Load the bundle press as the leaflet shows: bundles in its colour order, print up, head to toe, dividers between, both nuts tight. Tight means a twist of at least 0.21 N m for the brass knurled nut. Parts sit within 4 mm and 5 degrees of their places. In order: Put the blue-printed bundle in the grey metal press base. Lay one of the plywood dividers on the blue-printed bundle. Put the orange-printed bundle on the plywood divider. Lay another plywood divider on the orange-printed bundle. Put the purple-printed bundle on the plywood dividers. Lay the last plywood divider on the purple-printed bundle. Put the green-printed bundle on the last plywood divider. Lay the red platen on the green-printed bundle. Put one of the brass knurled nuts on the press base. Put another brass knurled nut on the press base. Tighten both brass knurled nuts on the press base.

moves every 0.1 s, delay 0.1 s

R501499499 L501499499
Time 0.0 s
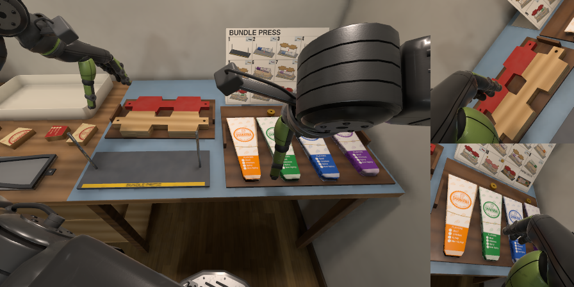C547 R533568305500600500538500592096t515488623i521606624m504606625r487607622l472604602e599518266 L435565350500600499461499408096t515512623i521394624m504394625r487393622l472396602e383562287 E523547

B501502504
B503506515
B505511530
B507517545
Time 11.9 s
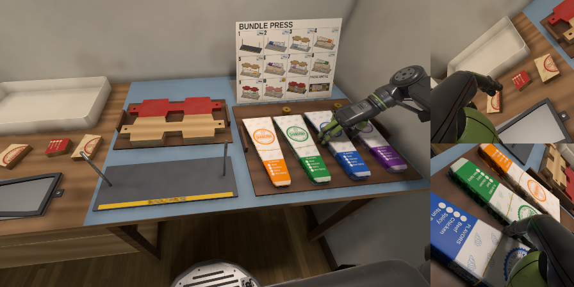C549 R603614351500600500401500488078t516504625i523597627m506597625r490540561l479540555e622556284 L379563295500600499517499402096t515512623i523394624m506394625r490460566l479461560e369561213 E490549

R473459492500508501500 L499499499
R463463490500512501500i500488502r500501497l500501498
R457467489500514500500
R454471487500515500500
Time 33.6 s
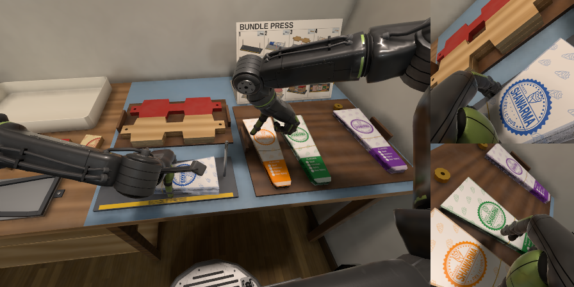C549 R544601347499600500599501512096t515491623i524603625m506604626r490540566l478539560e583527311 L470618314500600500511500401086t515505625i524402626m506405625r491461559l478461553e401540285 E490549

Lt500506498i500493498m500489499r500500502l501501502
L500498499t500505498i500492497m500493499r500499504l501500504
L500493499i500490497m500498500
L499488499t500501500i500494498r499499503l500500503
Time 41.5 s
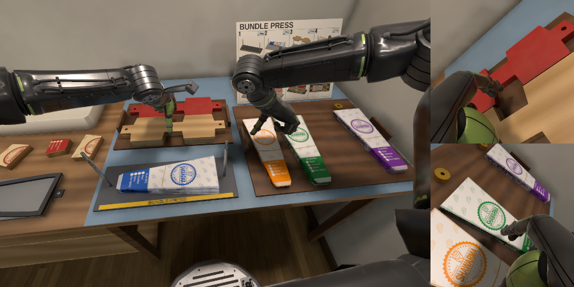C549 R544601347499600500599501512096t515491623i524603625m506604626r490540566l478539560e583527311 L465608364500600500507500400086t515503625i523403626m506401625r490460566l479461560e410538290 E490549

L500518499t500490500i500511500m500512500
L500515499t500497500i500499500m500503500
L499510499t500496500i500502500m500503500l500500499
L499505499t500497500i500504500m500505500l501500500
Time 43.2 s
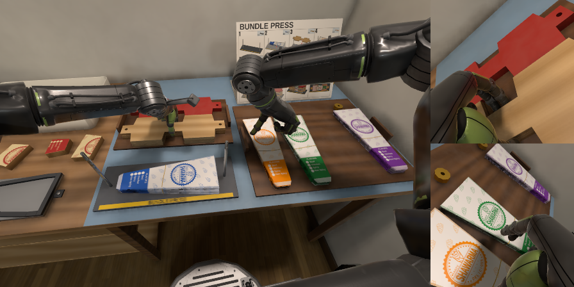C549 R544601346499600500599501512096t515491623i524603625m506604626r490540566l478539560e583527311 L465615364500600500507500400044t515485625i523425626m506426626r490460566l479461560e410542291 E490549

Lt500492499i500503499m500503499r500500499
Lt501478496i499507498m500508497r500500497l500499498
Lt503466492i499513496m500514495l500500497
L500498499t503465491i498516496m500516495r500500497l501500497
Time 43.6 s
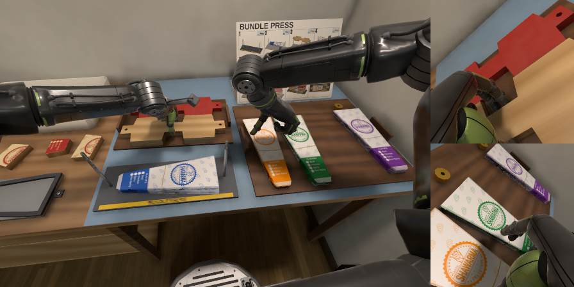C549 R544601346499600500599501512096t515491623i524603625m506604626r490540566l478539560e583527311 L465615364500600500507500400040t515483624i524428625m506428625r490460564l479461558e410542291 E490549

L499491498i498517496m499517494r500500497l501500498
L499482496r500500497l501499498e498488497
L496470491r500500497l500500498e493482493
L493461484t503466490r500500497l500500498e488477488
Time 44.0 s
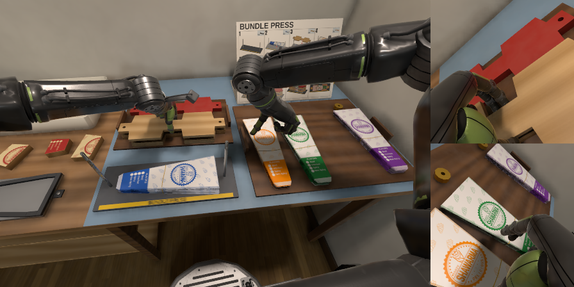C549 R544601346499600500599501512096t515491623i524603625m506604626r490540566l478539560e583527311 L465610362500600500507500400040t515483625i523428625m506428625r490460561l479460555e410540290 E490549

L490456477e482474482
L488454471r500499497l500499498e479475478
L487454469e479477476
L487455468500499500500e480478475
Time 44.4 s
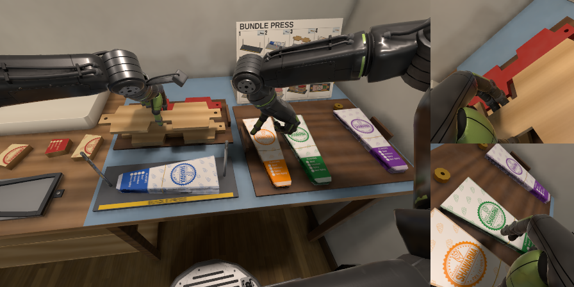C549 R544601346499600500599501512096t515491623i524603625m506604626r490540566l478539560e583527311 L460591353500600501508501400040t515483624i523428625m505428625r490459558l479460553e402529283 E490549

L490457465r500499498l500499499e482479474
L495461461e485481475
L504470456499499500500e490483479
L513479452r499498499l500499499e496483484
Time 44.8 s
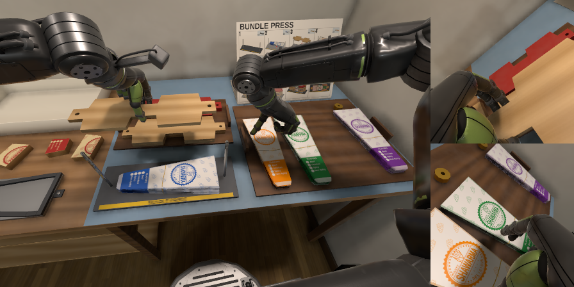C549 R544601347499600500599501512096t515491623i524603625m506604626r490540566l478539560e583527311 L457574337500600501509501400040t515483624i523428625m505428625r490458556l478459552e394520272 E490549

L521490451e502486492
L524500454499499500500e507488499
L520510466e508493504
L512516480e506498506
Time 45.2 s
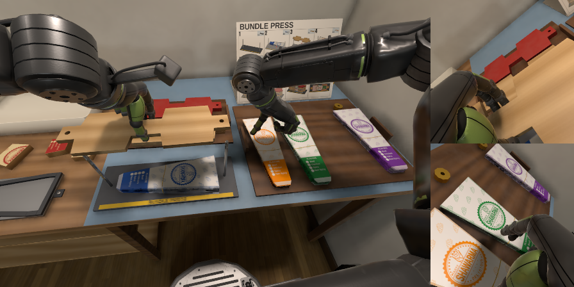C549 R544601347499600500599501512096t515491623i524603625m506604626r490540566l478539560e583527312 L465572318500600501510501401040t515483624i523428625m505428625r490457556l478458551e394514267 E490549

L505514491
L501508497500500499500
hold
L500500498
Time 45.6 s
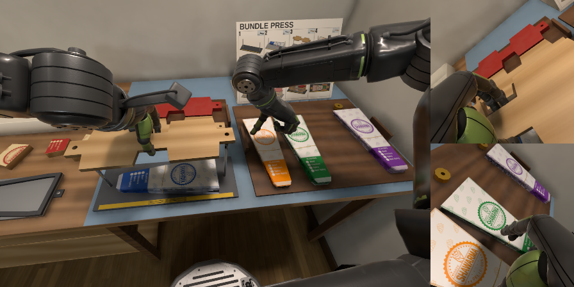C549 R544601347499600500599501512096t515491623i524603625m506604626r490540566l478539560e583527311 L467577314501600501511501401040t515483624i523428625m505428625r490457556l478458551e396514269 E490549

hold
hold
L500502500499501500500
L500505500499502500500t501466490
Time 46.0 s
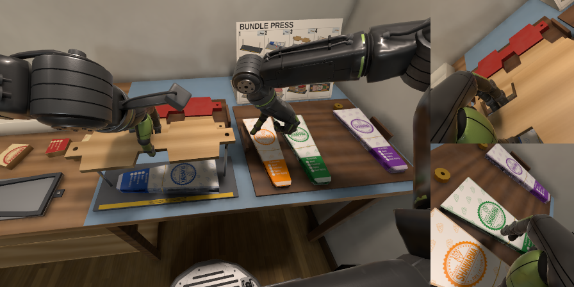C549 R544601347499600500599501512096t515491623i524603625m506604626r490540566l478539560e583527311 L467577314501600501510501401040t515483624i523428625m505428625r490457556l478458551e396514269 E490549

L500504500499502500500
hold
L500499499
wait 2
L500499499501499500500
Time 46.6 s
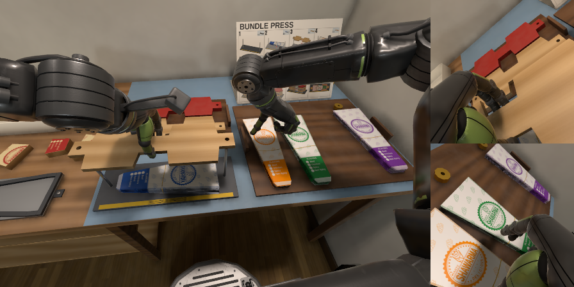C549 R544601347499600500599501512096t515491623i524603625m506604626r490540566l478539560e583527311 L467579314501600499508499400040t514483624i523428625m505428625r490457556l478458551e395515270 E490549

L500499500501498500500
L500500500
L500502499500499500500
L500504499
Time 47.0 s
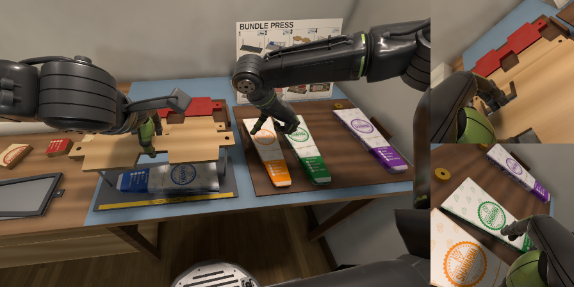C549 R544601347499600500599501512096t515491623i524603625m506604626r490540566l478539560e583527311 L467580315501600500510500400040t514483624i523428625m505428625r490457556l478458551e396516271 E490549

L500505499
L500503499
hold
Lt503467490m500517494
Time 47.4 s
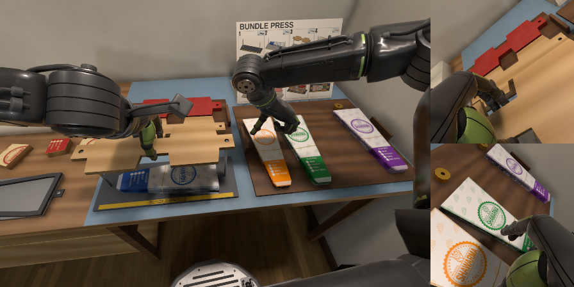C549 R544601347499600500599501512096t515491623i524603625m506604626r490540566l478539560e583527311 L468582315501600500510500401040t514483624i523428625m505428625r490457556l478458551e396516271 E490549

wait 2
L500505499
L500512499
L500514499
L500511499
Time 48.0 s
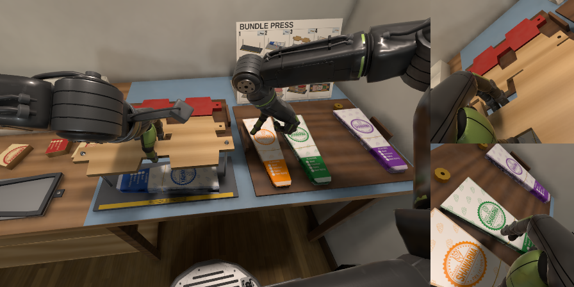C549 R544601347499600500599501512096t515491623i524603625m506604626r490540566l478539560e583527311 L468585315501600500510500401040t514483624i523428625m506428625r490457556l478458551e396518272 E490549

L500506499
hold
hold
hold
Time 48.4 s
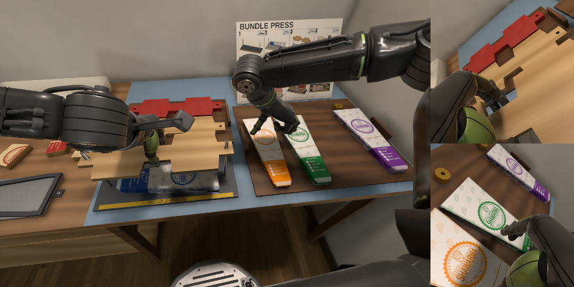C549 R544601347499600500599501512096t515491623i524603625m506604626r490540566l478539560e583527311 L468588314501600500510500401040t514483624i523428625m506428625r490457556l478458551e396520274 E490549

R501503493 L500508499
R502508486499501499500 L500519499
R503516483 L500530499t504466491e504514511
R502520483 L500535500e505518513
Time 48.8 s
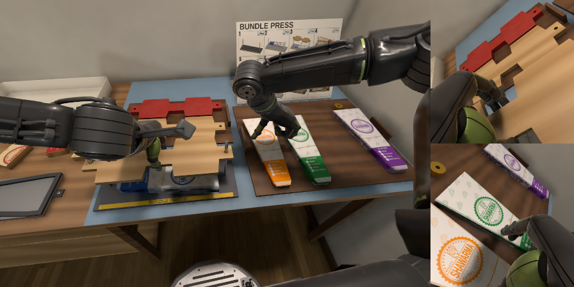C549 R544604343500600500599500511096t515491623i524603625m506604626r490540566l478539560e584528311 L468594315501600500510500401040t514483624i523428625m506428625r490457556l478458551e396522275 E490549

R502520488 L500536500e504522513
R501516494 L500534499e503522511
R500513498 L499525499e504518508
R500512498 L499515499e503511505
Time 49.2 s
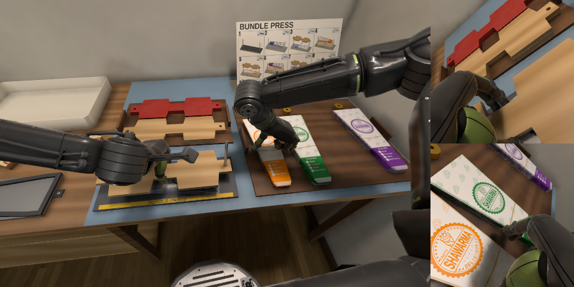C549 R545612339500600499599500511096t515491623i524603625m506604626r490540566l478539560e584531312 L468610314501600500510499401040t515483625i523428625m506428625r490457556l478458551e398531281 E490549

R500511499 L500505499
R500510499 L500501499
R500506499
hold
